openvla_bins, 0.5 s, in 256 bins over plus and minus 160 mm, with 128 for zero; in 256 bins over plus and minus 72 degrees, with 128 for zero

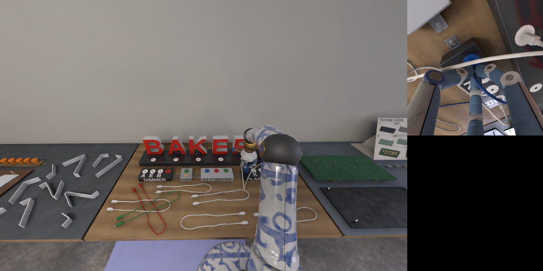R 270 189 841, 13 76 64, 85 -41 32, 2, tips 0 -10 145, 8 4 147, -5 5 146. Base. Camera 715, 0 -82 -58

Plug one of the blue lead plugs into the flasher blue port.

130 123 127 129 129 127 6 128 128 128 128 128 128 128 128 128 128 128 128
